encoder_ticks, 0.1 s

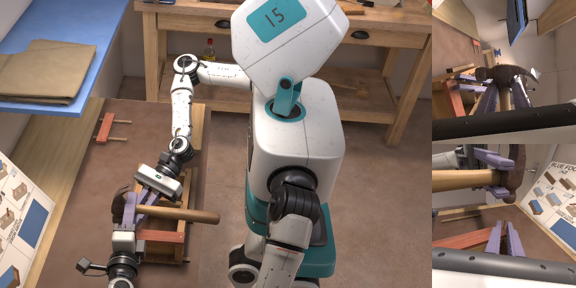R joints 82 23 -106 116 6 -35 -99, 446 155 969, 45 80 -39, 87 -49 0, 14. L joints 16 51 -9 101 138 -72 16, 429 162 1076, 7 -100 0, -1 0 100, 31. Torso joints 370. Base. Camera 236 934 1974, 0 -75 -66, -100 -5 6
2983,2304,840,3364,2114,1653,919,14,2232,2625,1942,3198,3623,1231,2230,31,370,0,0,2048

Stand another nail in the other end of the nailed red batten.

2993,2335,838,3406,2114,1643,919,14,2231,2626,1943,3201,3624,1232,2231,0,370,0,0,2048
